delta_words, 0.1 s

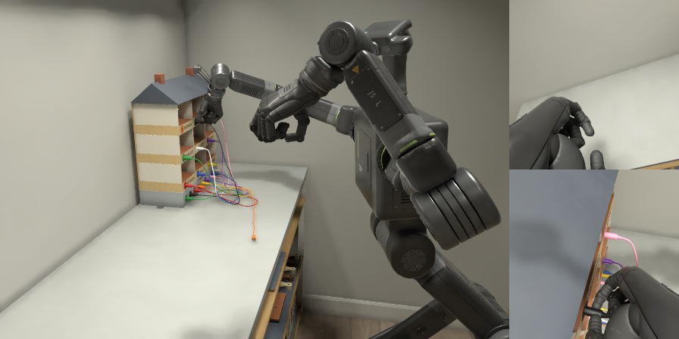R -218 323 1624, -58 80 -14, 26 35 90, 0, tips 15 37 105, 18 58 108, 7 45 63, -10 44 55, -23 42 50. L 45 199 805, 0 96 29, 100 0 -2, 10, tips 17 -29 106, 18 -65 108, 6 -43 74, -10 -40 66, -21 -39 59. Base. Camera 602, 0 30 95, 100 1 0

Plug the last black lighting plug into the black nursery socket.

R left 7 up 3 tipleft 1t507524483i506475479m500500500r500500500l500500500 L left 1 down 1 tipaway 0 open 1t499500500i500500500m500500500r500500499l500500499 B500500500
